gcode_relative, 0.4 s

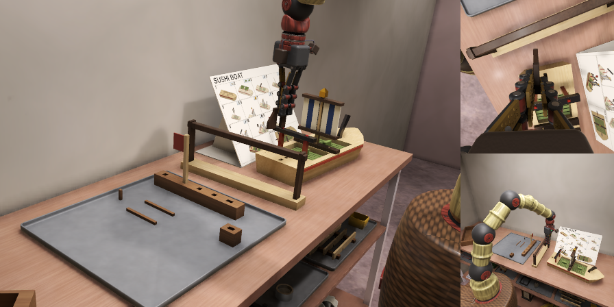R 576 -281 232, 2 2 -100, 91 -42 1, 8. Camera 133 919 562, 42 -84 -35, -88 -47 8

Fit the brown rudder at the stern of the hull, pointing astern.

G91 G1 X5.4 Y-37.7 Z-61.4 A0.1 B0.0 C8.1 S0.0
